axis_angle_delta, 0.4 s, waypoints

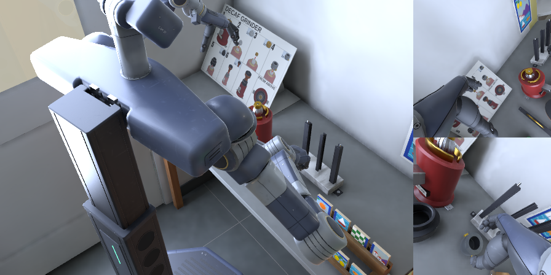R 388 -194 835, 0 0 -100, 100 0 0, 64, tips 15 7 124, 24 86 125, 7 87 125, -10 40 66, -21 39 59. L 516 188 1094, 0 0 -100, -83 56 0, 96, tips 15 12 123, 21 -106 124, 4 -106 125, -13 -107 122, -28 -104 102. Base. Camera -432 -672 1981, 48 50 -72, 65 -75 -8

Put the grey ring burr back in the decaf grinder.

right position: 0.2 0.1 -2.1; gripper: 6.4; thumb: 0.0 0.0 0.0; index: 0.0 0.0 0.0; middle: 0.0 0.0 0.0; ring: 0.0 0.0 0.0; little: 0.0 0.0 0.0
left position: 0.0 0.0 0.0
base: 0.0 0.0 0.0
